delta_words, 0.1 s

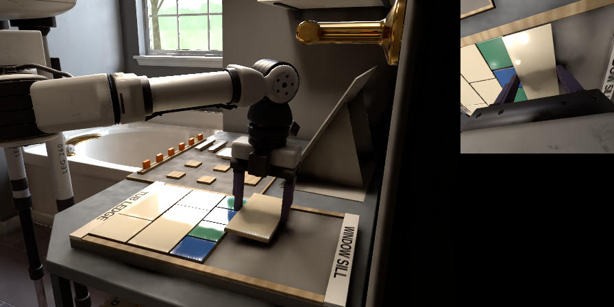R 55 287 582, -6 100 2, 92 6 -39, 76. Base. Camera 339, 0 30 95, 100 0 0

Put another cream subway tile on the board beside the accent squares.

R down 2 tipaway 0 close 10 B500500500
